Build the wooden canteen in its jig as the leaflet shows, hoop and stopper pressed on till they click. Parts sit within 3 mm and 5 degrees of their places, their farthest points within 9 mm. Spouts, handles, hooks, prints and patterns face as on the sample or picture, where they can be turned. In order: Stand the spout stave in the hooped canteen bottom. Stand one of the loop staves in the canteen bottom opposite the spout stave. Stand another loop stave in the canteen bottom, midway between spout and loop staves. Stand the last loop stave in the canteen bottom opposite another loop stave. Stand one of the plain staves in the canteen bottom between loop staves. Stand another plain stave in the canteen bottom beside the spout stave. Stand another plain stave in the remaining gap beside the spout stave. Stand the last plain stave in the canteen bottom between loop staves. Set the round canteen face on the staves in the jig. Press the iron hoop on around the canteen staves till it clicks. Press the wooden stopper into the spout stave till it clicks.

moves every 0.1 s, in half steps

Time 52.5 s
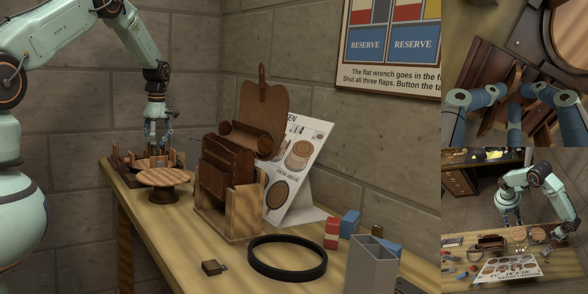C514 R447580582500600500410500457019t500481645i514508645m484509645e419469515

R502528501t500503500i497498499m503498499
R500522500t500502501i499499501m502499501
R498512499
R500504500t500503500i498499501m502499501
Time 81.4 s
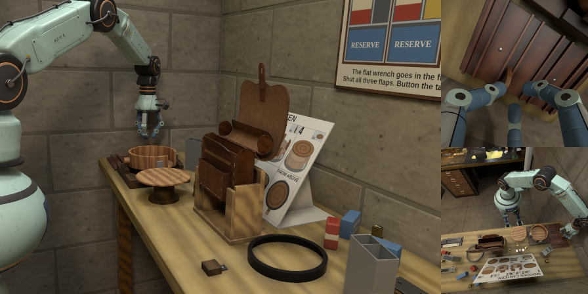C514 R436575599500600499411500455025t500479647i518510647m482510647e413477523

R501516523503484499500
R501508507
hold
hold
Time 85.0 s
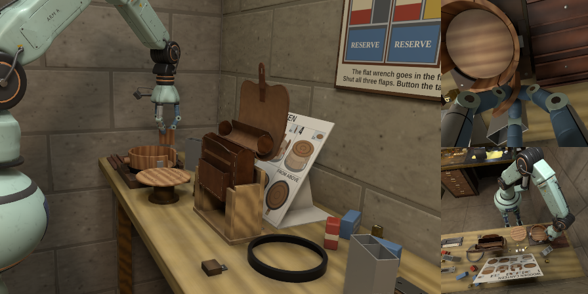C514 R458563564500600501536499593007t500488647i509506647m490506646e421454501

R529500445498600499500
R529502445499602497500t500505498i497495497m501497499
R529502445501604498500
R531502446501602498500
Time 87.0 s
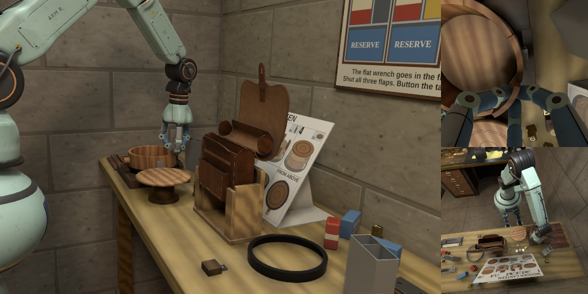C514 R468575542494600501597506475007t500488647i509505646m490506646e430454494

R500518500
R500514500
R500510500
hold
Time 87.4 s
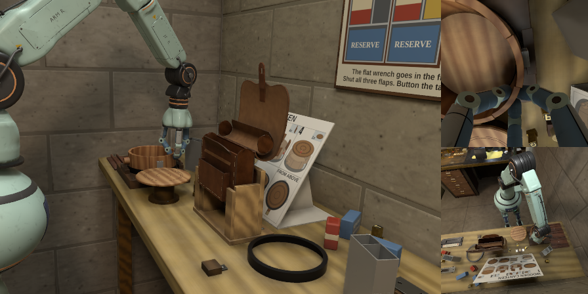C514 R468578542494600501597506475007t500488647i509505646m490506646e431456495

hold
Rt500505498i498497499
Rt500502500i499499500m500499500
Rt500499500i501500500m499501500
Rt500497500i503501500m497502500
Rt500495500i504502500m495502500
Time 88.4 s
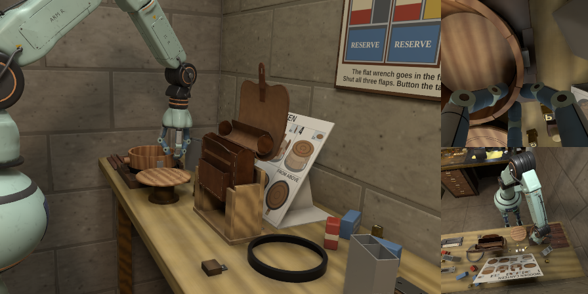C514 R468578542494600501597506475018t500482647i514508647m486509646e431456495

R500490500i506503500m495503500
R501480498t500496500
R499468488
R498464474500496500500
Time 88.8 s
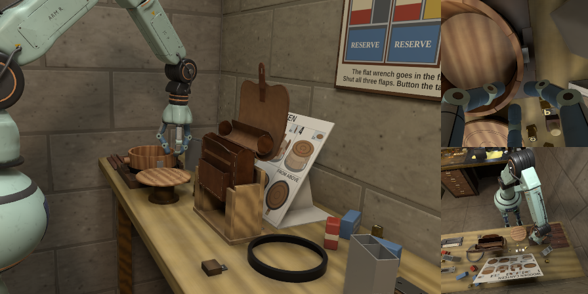C514 R468574541494600501597506475029t500477647i519511647m481511646e430453493

R494470447499492497500
R492484421499488497500
R490494404499486497500
R489498397499486497500
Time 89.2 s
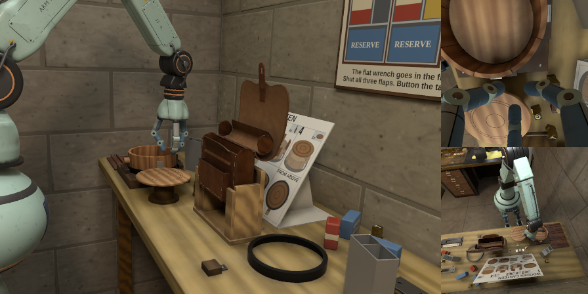C514 R467570525496600501599504484029t500477647i520511647m481512646e426445483

R488498399497486496500
R488500403497486496500
R491500427499488497500
R495500454499492497500
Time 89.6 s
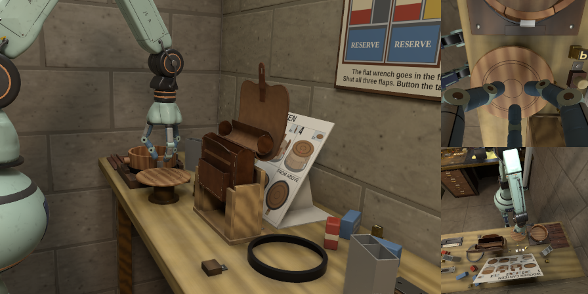C514 R465570505499600501600501494029t500477647i520511647m481512646e422439474

R499500477
hold
hold
hold
Rt500495502i504502502m495502502
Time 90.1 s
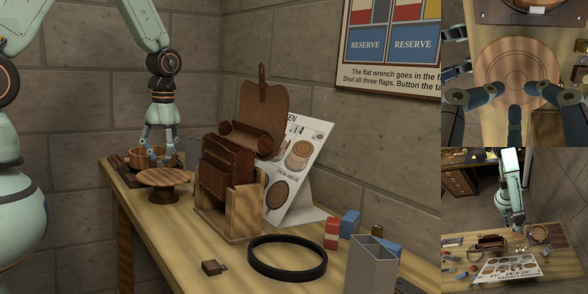C514 R465570502500600500600500495029t500477647i520511647m481512646e422438473

Rt500473505i523513505m476513505
Rt500443498i549529499m449529499
Rt500428483i565538484m442534489
Rt500446479i551530480m451528481
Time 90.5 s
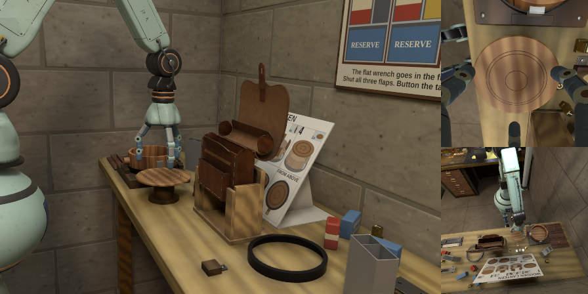C514 R465570502500600500600500495133t500423646i564537649m437536649e422438473

Rt500468481i532518480m468519480
hold
hold
hold
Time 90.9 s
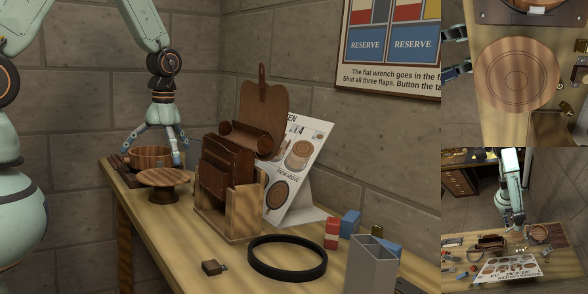C514 R465570502500600500600500495142t500392629i595555630m406555630e422438473

hold
R500512500t500506505i494497504m506496504
R503524499t500512510i489494508m511493508
R505536498i489494507m511493508
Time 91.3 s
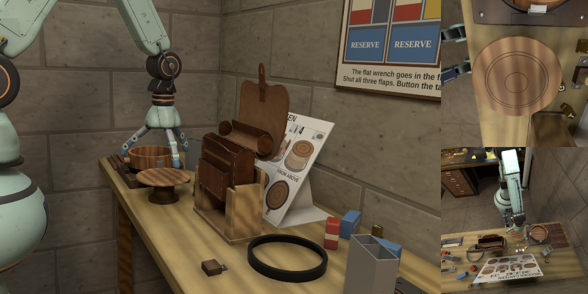C514 R465573502500600500600500495142t500397632i590552633m411552633e424440474

R505544498t500514510i490494507m510494508
R503542499t500506504m505497504
R500534500t500506503m504498503
R500524500t500503502i497498503m504498503
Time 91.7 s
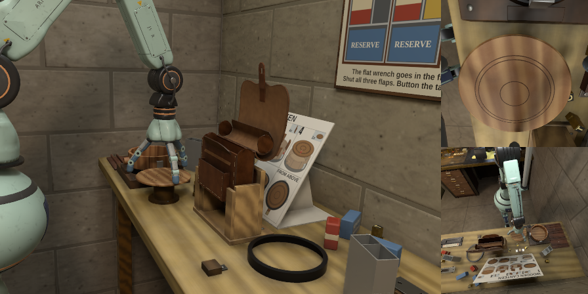C514 R466582502500600500600500495142t500408640i580547640m419547640e430444478

R500514500t500509505i493496506m508495506
R500508500t500509505i491495506m510494506
Rt500509504i489494505m510494504
Rt500507502i489493503m510494502
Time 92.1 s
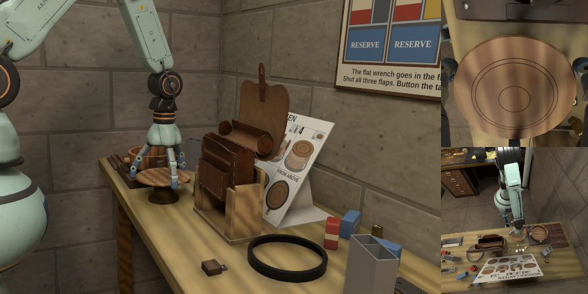C514 R466584502500600500600500495142t500418646i572542645m429541646e431446478

R500500500t500496498i498499501m502499501
Rt500497498i495497502m506497503
Rt500502501i490495505m511494505
Rt500506502i485492505m515492505
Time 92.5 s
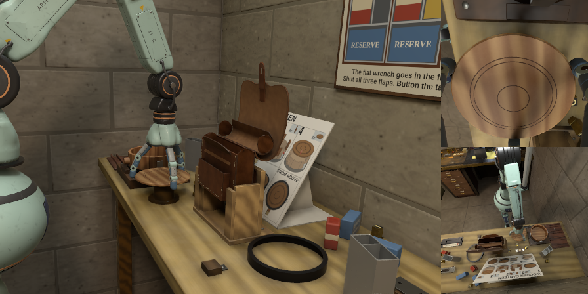C514 R466584502500600500600500495142t500416644i570539646m430539646e431446478

hold
hold
Rm514494504
hold
R498502499
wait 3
R500494500
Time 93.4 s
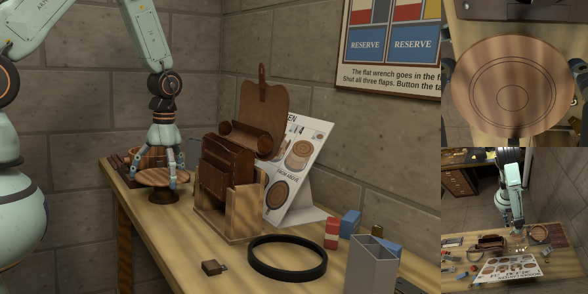C514 R465584502500600500600500495142t500416644i569538647m431538647e431445478

R499484502
R499464506
R496450516
R488450536500504500500
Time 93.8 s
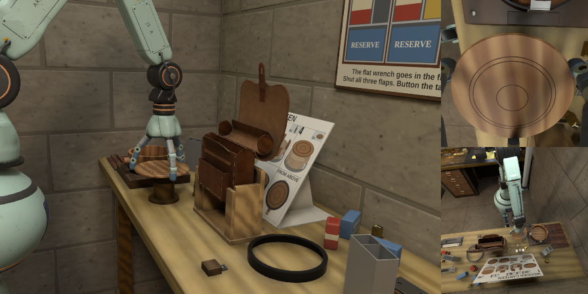C514 R465577504500600500600500495142t500416644i569538647m431538647e426442476

R480460559500506500500
R474478584499508502500
R469494597499512502500
R466500607500514500500
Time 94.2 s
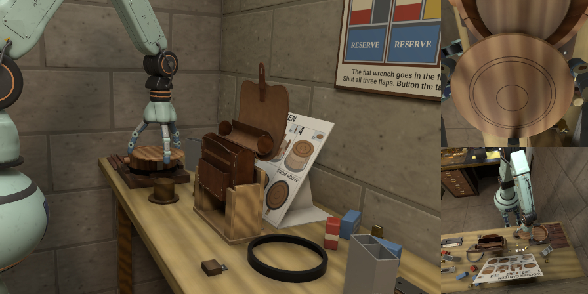C514 R459571520499600499599501488142t500416644i569538647m431538647e422442481

R465500606500512500500
R468502594500512500500i487495504
R474504584500512500500
R483506559500508500500
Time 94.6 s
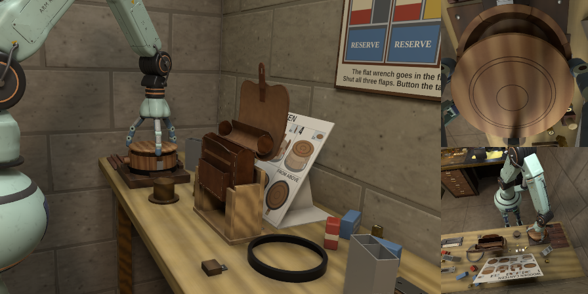C514 R452572542499600498598500479142t500416644i569538647m431538647e420447492

R489504533502504501500
R495502513502502501500
hold
hold
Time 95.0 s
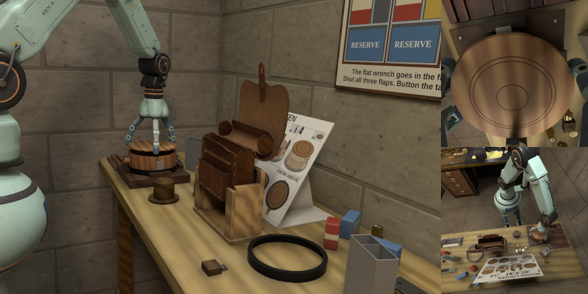C514 R451572546499600499597501477142t500416644i570538647m431538647e420448495

hold
hold
R500504500
R500508500
R500514500501502498500
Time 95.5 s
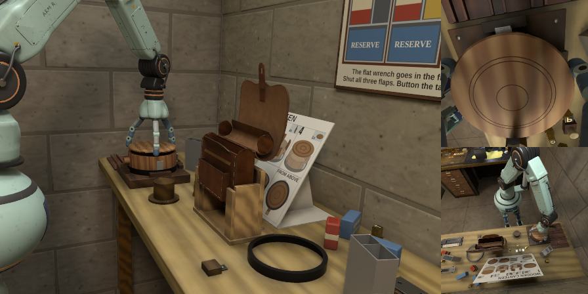C514 R451574546499600499597500476142t500416644i570538647m431538647e420449495

R499516497
R499512497
R500508500
hold
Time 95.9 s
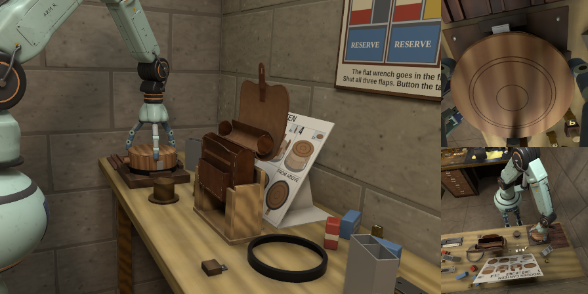C514 R451576546500600499597500476142t500416644i570538647m431538647e421450496

hold
Rt500507503i487496504m514495504
hold
Rt500505502i491497503m511496503
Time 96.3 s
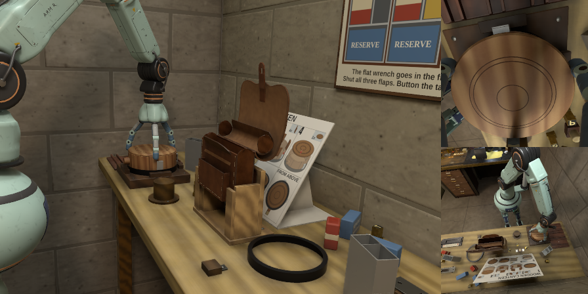C514 R450576546500600499597500476142t500416645i570539647m431539647e421450496

Rt500501500i497498501m504498501
Rt500498499i501500500m499500500
Rt500497499i503501499m497501500
Rt500495498i504502498m496502499
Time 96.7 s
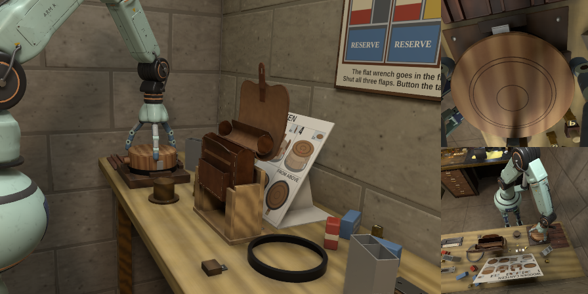C514 R451576546500600499597500476142t500413644i572540646m428540646e421450496

Rt500493496i507506495m492506495
Rt500496498i506505496m494505496
Ri503503498m496504497
Rt500501501i501501499
hold
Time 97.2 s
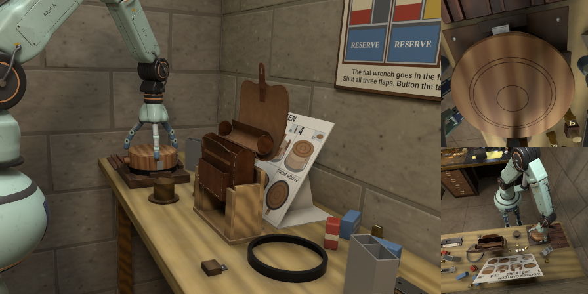C514 R451576546500600499597500476142t500409642i578544642m422545642e421450496

hold
Rt500501500
R500498500
R500488500
R499476497t500495497i504503497m496503497
R497464485500504500500
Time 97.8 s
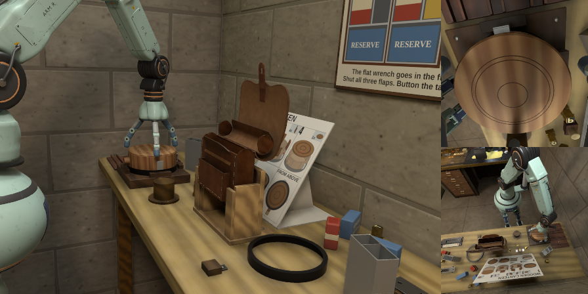C514 R450574546500600499597500476142t500409641i578545641m421545642e420448495

R495456466500510500500m497502497
R490460434500518500500
R484468406500526500500m499500499
R483476391500530500500
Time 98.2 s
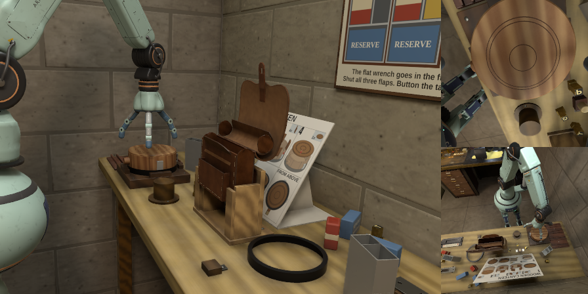C514 R448565532500600500593500463142t500405639i582547639m418547639e415440483

R482480384497532501500
R480480383497532501500
R481480386500532500500
R490484386498532499500
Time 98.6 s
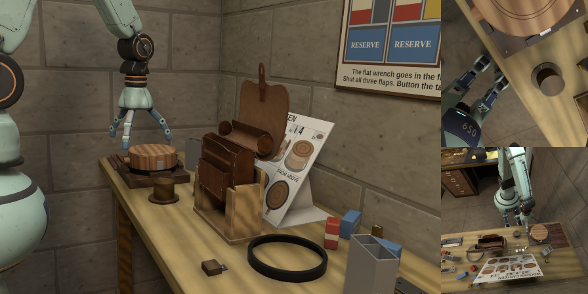C514 R444561506500600500581500442142t500405639i582547639m418547639e407431467

R503490386497532501500
R521494387497534501500
R538498389497534501500
R546502391497532501500
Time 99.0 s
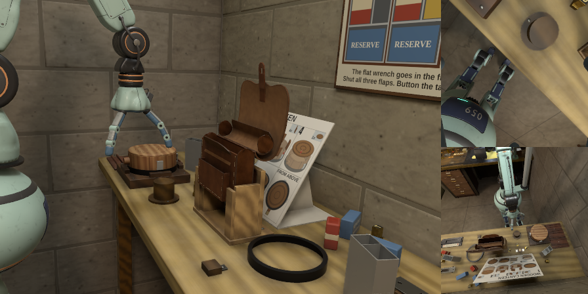C514 R449559482500600500564501423142t500405639i582547639m418547639e402428458

R548504392498532499500
R549504390498534499500
R549504390498532499500
R551504391498532499500
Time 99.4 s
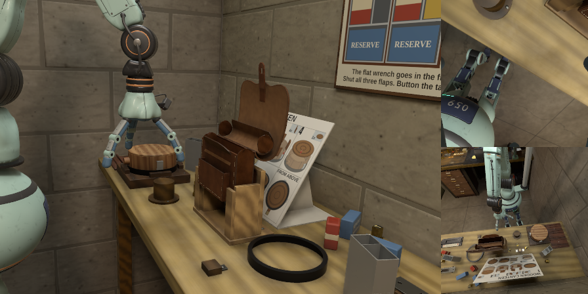C514 R459560458499600501543501410142t500405639i582547639m418547639e407429454

R552504389497532501500
R552506389497532501500
R552506389496534498500
R552504389496532498500
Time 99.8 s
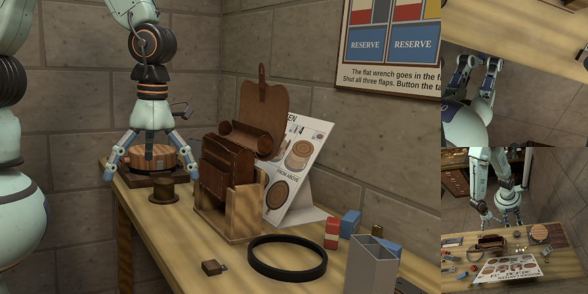C514 R470561434499600501519501402142t500405639i582547639m418547639e417432448

R553504390498532499500
R562510399498532499500
R574514410497534501500
R589520425497534501500
